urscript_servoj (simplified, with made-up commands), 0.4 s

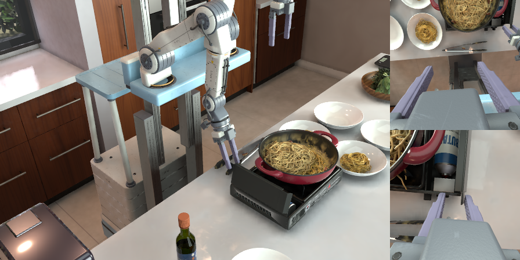R joints -5 48 139 5 -29 1, 636 -164 159, 37 -1 -93, -1 -100 1, 34. L joints -11 1 102 0 77 11, 605 122 539, 0 0 -100, 0 -100 0, 80. Torso joints 984. Camera 1402 -1058 1081, -61 57 -55, 70 71 -4
right: servoj([-0.0845, 0.8322, 2.4319, 0.0819, -0.5026, 0.0109])
right: rq_move(146)
left: servoj([-0.1926, 0.0101, 1.7838, 0.0005, 1.3475, 0.1929])
left: rq_move(0)
set_torso([0.984])

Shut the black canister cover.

right: servoj([-0.2202, 0.9381, 2.3745, 0.1666, -0.5484, 0.0663])
right: rq_move(147)
